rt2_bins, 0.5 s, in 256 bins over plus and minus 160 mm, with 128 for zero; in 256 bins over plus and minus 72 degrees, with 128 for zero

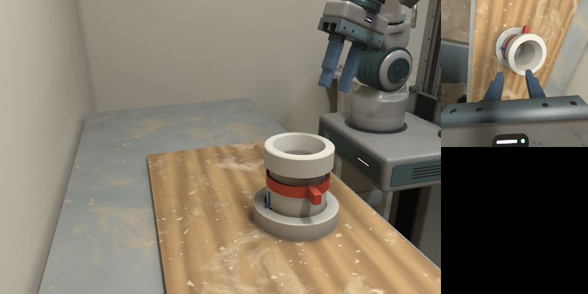R 375 326 252, 31 9 -95, 89 31 32, 38. Base. Camera 703 919 416, -19 -90 -39, -97 22 -3

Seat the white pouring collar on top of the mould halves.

0 128 128 131 128 128 128 167 128 128 128
